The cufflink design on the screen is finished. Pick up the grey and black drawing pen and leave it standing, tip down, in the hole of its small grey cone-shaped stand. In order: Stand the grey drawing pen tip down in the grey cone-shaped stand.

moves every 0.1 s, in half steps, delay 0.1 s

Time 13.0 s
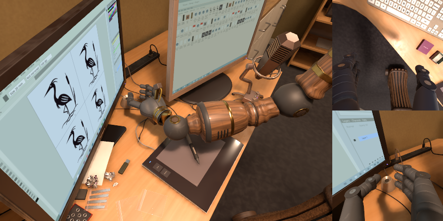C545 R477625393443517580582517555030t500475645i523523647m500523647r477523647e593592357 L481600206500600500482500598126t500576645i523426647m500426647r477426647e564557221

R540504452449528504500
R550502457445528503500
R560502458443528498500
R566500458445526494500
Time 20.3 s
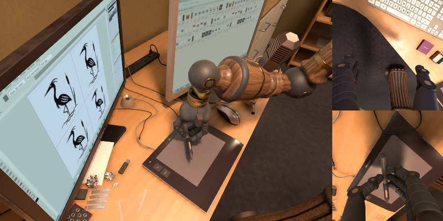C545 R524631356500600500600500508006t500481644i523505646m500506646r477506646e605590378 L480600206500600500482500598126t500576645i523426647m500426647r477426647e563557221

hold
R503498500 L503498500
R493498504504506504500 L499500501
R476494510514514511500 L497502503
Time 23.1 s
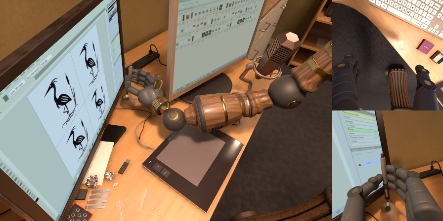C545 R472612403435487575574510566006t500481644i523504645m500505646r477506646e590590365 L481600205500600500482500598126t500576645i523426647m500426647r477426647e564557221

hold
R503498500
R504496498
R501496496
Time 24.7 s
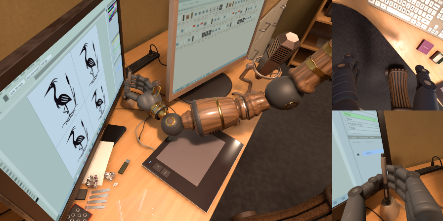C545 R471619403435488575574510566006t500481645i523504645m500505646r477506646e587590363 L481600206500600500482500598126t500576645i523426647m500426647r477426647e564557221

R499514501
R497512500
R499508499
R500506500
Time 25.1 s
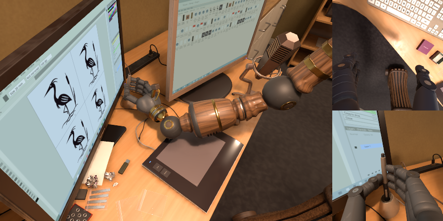C545 R471622403435488575574510566006t500481645i523504645m500505646r477506646e584589362 L481600206500600500482500598126t500576645i523426647m500426647r477426647e564557221

hold
hold
hold
Rt500504499i500498499r500498499
R503502500t500499500i500500501m500499500r500499500
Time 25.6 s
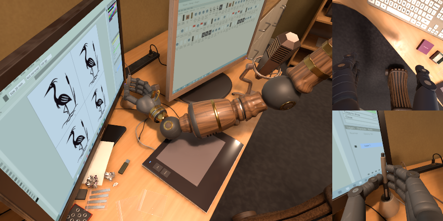C545 R471622403435488575574510566006t500481645i523504645m500505646r477506646e584589362 L481600206500600500482500598126t500576645i523426647m500426647r477426647e564557221

R508500497t500498500i500502500m500502500r500502500
R515500490t500499500i500501500m500501500r500501500
R526496475t500499500i500502500m500502500r500502500
R535490461t500500499i500501500m500501500r500501500
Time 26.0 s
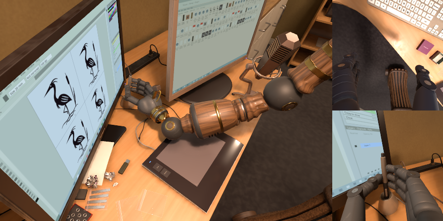C545 R472623402435488575574510566009t500479645i523506646m500506646r477507646e586590362 L481600206500600500482500598126t500576645i523426647m500426647r477426647e564557221

R537486444497500497500t500491500i500515500m500515500r500514500
R533480431493500493500t500496500i500511500m500510500r500510500
R527472420491500492500t500489500i500517500m500517500r500516500
R521468415493500493500t500495500i500508501m500508500r500507501
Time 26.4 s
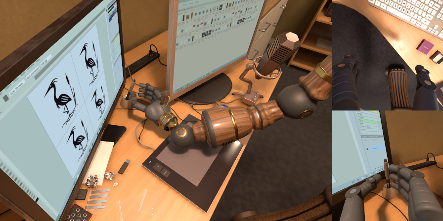C545 R480620390435493575575510566022t500475645i523515646m500515646r477515646e597593356 L481600206500600500482500598126t500576645i523426647m500426647r477426647e564557221

R514472425496500496500t500488500i500513501m500513500r500513501
R507478440t500489500i500513500m500512500r500513500
R502486466499500499500t500493500
Rt500498500i500506500
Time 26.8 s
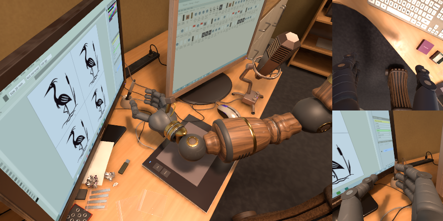C545 R483614373435498576575510565045t500465645i523528647m500529647r477528647e603594345 L481600206500600500482500598126t500576645i523426647m500426647r477426647e564557221

Rt500501500
hold
hold
hold
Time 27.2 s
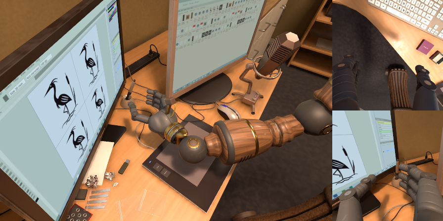C545 R483614372435499576575510565053t500463645i523534647m500534647r477535646e603594344 L481600206500600500482500598126t500576645i523426647m500426647r477426647e564557221

R500500500
hold
hold
hold
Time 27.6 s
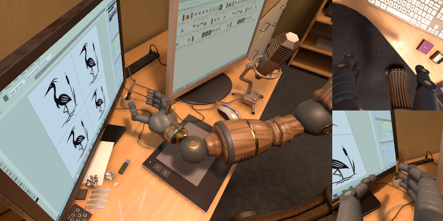C545 R483614372435499576575510565053t500464645i523534647m500534647r477535646e603594344 L481600206500600500482500598126t500576645i523426647m500426647r477426647e564557221

R500500500
hold
hold
hold
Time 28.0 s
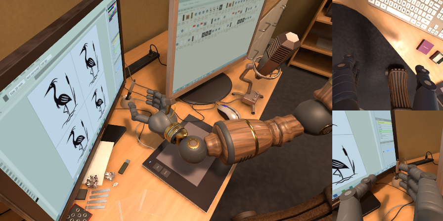C545 R483614372435499576575510565053t500464645i523534647m500534647r477535646e603594344 L481600206500600500482500598126t500576645i523426647m500426647r477426647e564557221

done
